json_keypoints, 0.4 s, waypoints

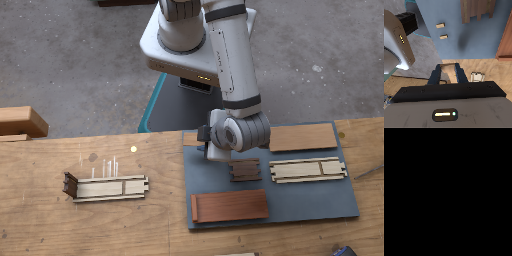R 446 188 110, -16 -41 -90, 94 20 -26, 34. Camera 745 256 869, -39 -13 -91, -30 95 0
{"arm": {"points": [466.0, 236.9, 218.1, 421.1, 182.6, 117.3, 471.7, 193.5, 103.2]}}

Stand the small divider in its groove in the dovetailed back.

{"arm": {"points": [556.1, 108.8, 239.0, 505.7, 109.2, 129.6, 524.1, 113.7, 123.0]}}
